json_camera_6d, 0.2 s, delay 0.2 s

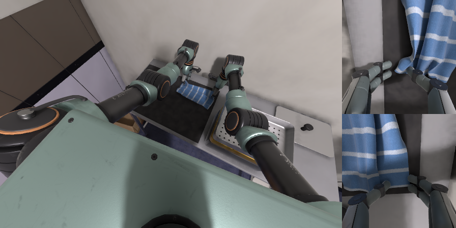R 284 -139 749, -3 43 90, 47 -79 39, 37, tips 0 -27 145, 12 26 147, -12 27 147. L 103 -236 795, 2 42 91, -46 81 -37, 31, tips 0 25 146, 12 -23 147, -12 -23 147. Base. Camera 1426, 0 -45 -89
{"right": {"position": [0.284, -0.139, 0.749], "rotation": [-0.882, -0.437, 0.173, 0.469, -0.791, 0.392], "gripper": 0.037, "thumb": [0.000, -0.027, 0.145], "index": [0.012, 0.026, 0.147], "middle": [-0.012, 0.027, 0.147]}, "left": {"position": [0.103, -0.236, 0.795], "rotation": [0.886, 0.413, -0.211, -0.464, 0.807, -0.365], "gripper": 0.031, "thumb": [0.000, 0.025, 0.146], "index": [0.012, -0.023, 0.147], "middle": [-0.012, -0.023, 0.147]}, "base": [0.000, 0.000, 0.000]}

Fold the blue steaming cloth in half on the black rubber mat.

{"right": {"position": [0.283, -0.137, 0.750], "rotation": [-0.883, -0.437, 0.174, 0.469, -0.790, 0.395], "gripper": 0.036, "thumb": [0.000, -0.028, 0.146], "index": [0.012, 0.026, 0.146], "middle": [-0.012, 0.026, 0.147]}, "left": {"position": [0.102, -0.233, 0.799], "rotation": [0.886, 0.414, -0.212, -0.464, 0.809, -0.362], "gripper": 0.031, "thumb": [0.000, 0.025, 0.146], "index": [0.012, -0.023, 0.147], "middle": [-0.012, -0.024, 0.147]}, "base": [0.000, 0.000, 0.000]}
